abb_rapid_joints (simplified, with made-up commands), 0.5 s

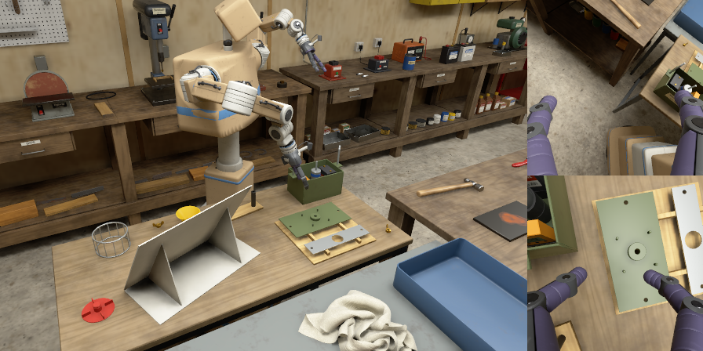R joints 102 36 -122 116 -47 -18 -144, 418 -199 167, 34 19 -92, 60 -80 6, 62, tips 0 -39 146, 0 40 146. L joints 66 121 -31 140 -59 24 -131, 294 430 433, 65 -19 -73, -2 -97 24, 126, tips 0 75 146, 0 -74 147. Torso joints 670. Base. Camera 770 -1456 924, -33 81 -49, 92 38 1
T_ROB_R: MoveAbsJ [102.4,35.8,-122.2,115.6,-47.3,-17.9,-143.6], v10, fine, tool0;
T_ROB_R: g_MoveTo 62.4;
T_ROB_R: Set_thumb [0.0,-39.3,145.6];
T_ROB_R: Set_index [0.0,39.6,146.3];
T_ROB_L: MoveAbsJ [66.2,121.1,-30.8,139.9,-58.6,24.0,-130.7], v10, fine, tool0;
T_ROB_L: g_MoveTo 126.1;
T_ROB_L: Set_thumb [0.0,74.6,146.0];
T_ROB_L: Set_index [0.0,-74.1,146.5];
Set_torso [670.2];
Set_base [0.0,0.0,0.0];

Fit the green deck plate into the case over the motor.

T_ROB_R: MoveAbsJ [80.1,42.9,-124.7,100.7,-11.7,-27.3,-169.2], v300, fine, tool0;
T_ROB_R: g_MoveTo 39.2;
T_ROB_R: Set_thumb [0.0,-30.5,144.7];
T_ROB_R: Set_index [0.0,28.8,145.3];
T_ROB_L: MoveAbsJ [66.3,121.2,-30.8,139.9,-58.6,24.0,-130.7], v10, fine, tool0;
Set_base [0.0,-0.1,0.0];
